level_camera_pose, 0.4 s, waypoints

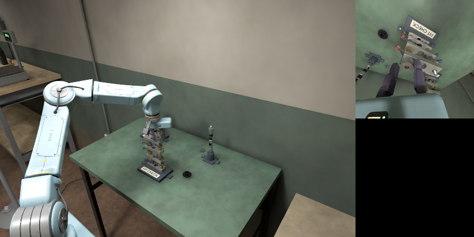R -129 563 894, 0 100 1, -100 0 0, 33. Base. Camera 767, -2 47 88, 100 5 0
R468641474500600501400500500033 B500500500

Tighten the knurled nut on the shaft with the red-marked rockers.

R469641471500600501429501430033
